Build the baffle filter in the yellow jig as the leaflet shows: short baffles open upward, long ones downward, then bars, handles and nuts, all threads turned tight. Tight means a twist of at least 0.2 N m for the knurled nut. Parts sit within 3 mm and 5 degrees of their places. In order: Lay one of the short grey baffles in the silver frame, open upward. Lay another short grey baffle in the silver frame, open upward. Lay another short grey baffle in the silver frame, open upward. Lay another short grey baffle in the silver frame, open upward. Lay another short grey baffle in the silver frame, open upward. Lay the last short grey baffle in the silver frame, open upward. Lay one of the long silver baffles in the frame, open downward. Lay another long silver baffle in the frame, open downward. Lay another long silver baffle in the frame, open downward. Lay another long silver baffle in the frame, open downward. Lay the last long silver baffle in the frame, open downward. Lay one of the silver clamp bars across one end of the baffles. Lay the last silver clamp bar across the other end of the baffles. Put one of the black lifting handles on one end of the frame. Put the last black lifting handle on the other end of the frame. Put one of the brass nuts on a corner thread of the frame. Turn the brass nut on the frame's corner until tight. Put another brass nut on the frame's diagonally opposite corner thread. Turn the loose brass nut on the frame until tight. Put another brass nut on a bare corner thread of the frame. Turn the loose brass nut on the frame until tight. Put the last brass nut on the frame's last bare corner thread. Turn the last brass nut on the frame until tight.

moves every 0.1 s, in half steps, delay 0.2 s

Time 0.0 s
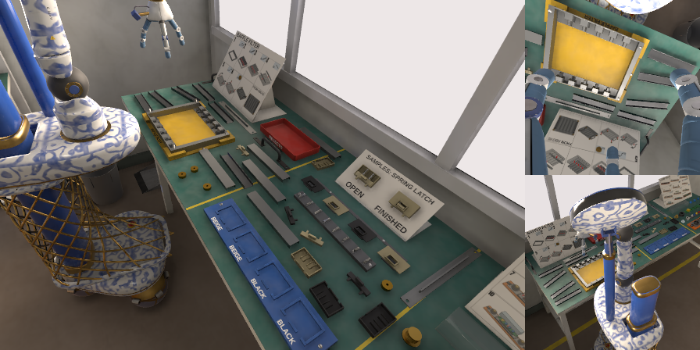C541 R410593526499600499462500593142t500418647i571541647m429541647e352522471

hold
R500498500500508500500t500506500i495497500m505497500
R500498500500522500500t500512500i490494500m510494500
R500498500500542500500t500511500i490494500m510494500
R500498500500562500500t500509499i491495499m509495499
R500496500502572500500t500506500i491495500m509495500
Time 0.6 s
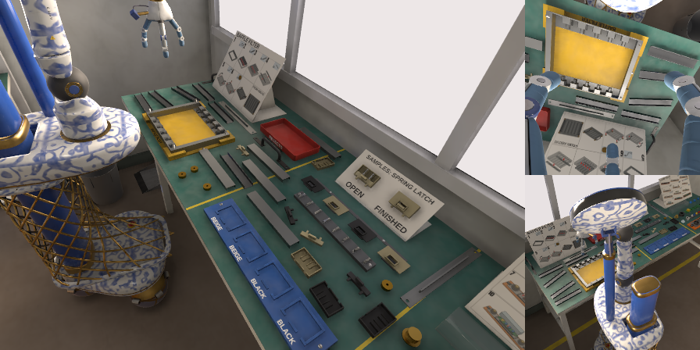C541 R410593526499600499478501597126t500429647i561535647m439535647e352522471

R500496500502574502500t500505500i490495500m510495500
R500496500500562502500t500506500i490494500m510494500
R502498500500546500500t500507500i490494500m510494500
R500500500500526500500t500508500i490494500m510494500
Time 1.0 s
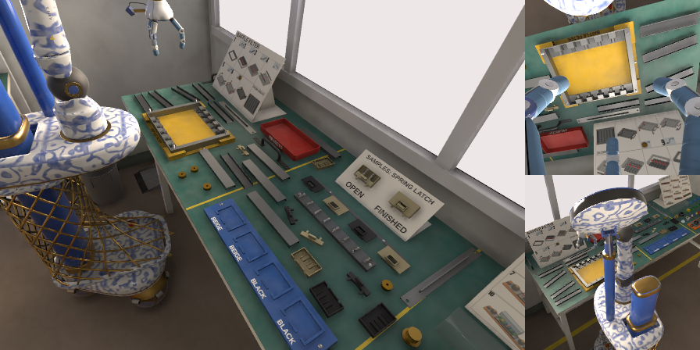C541 R410592526499600500528500596103t500437647i550529647m450529647e351522471

R500500498500510500500t500508500i490494500m510494500
Rt500508500i490494500m510494500
Rt500508500i490494500m510494500
Rt500508500i489494500m511494500
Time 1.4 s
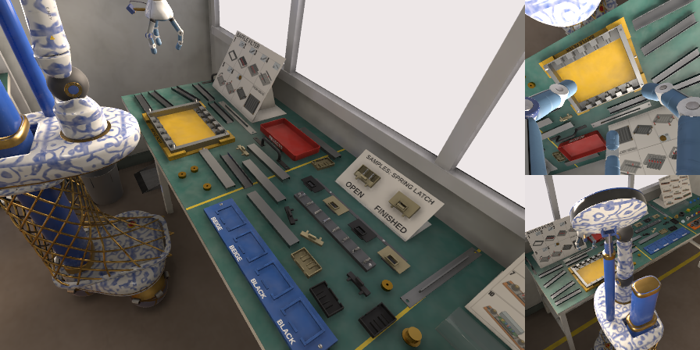C541 R410592526499600500539500592078t500447647i538522647m462522647e351522471

Rt500511500i489494500m511494500
R500498500t500512500i489494500m511494500
R500490500t500512500i489494500m511494500e500492500
R500476500t500512500i489493500m511493500e500476500
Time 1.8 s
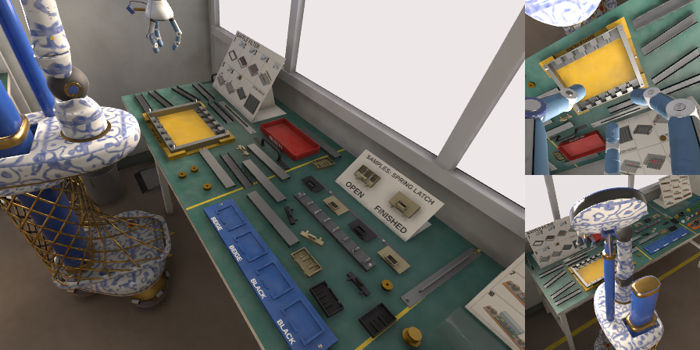C541 R410592526499600500539500592050t500459647i525515647m475515647e351522471

R500462500t500513500i490494500m510494500e500462500
R500452500t500513500i494497500m506497500e500456500
R500452500t500513499i496498499m504498499e500456500
R500460500t500502499i496498498m504498498e500456500
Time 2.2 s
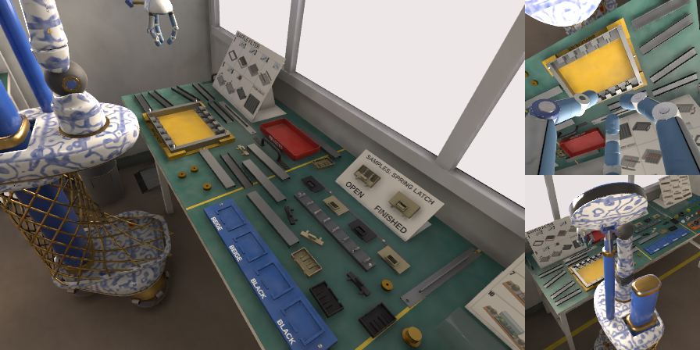C541 R410586526499600500539500592025t500473647i515509647m485509647e351518471

R500476500t500506497i490494495m510494495e500468500
Rt500504500i501500500m499500500
Rt500503501i503501501m497501501
Rt500501501
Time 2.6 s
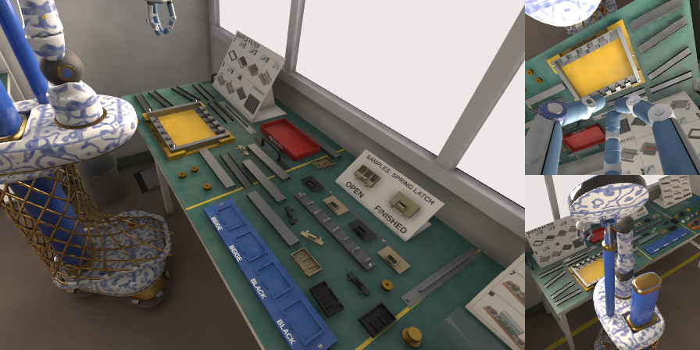C541 R410579526499600500539500592008t500482645i508505644m492505644e351509471

Rt500503499i495497498m505497498
Rt500510495i486492492m514492492
Rt500501500i499500500m501500500 B500496505
Rt500497502i506504503m494504503 B501485519
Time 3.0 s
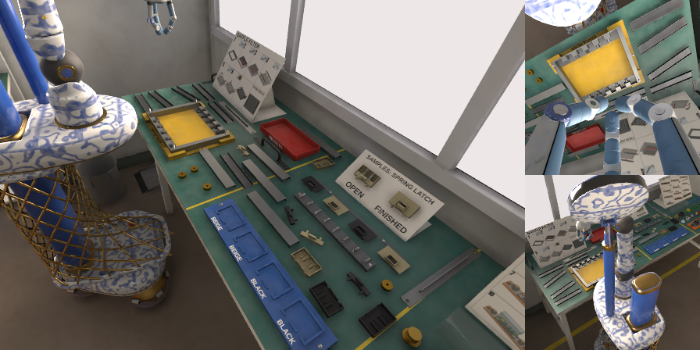C541 R410579526499600500539500592002t500488644i507503644m493503644e351509471

B503472536
B505463548
B505461551
B504468542
